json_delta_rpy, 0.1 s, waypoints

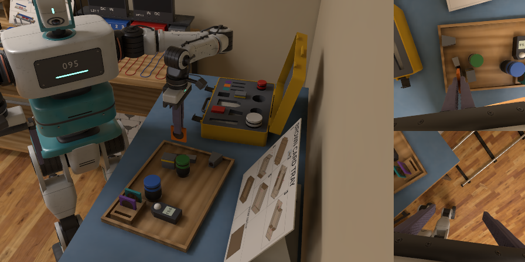R 372 -236 219, 0 0 -100, 0 -100 0, 128. L 337 272 143, 1 -1 -100, 66 -75 1, 7. Base. Camera 1299 -187 934, -70 38 -60, 48 88 0

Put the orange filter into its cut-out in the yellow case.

{"right": {"position": {"x": 0.0, "y": -0.1, "z": 0.0}, "rotation": {"roll": -0.1, "pitch": 0.0, "yaw": 0.0}}, "left": {"position": {"x": -34.0, "y": 56.3, "z": -0.5}, "rotation": {"roll": 0.8, "pitch": 0.7, "yaw": -4.0}, "grip": 0.00}}
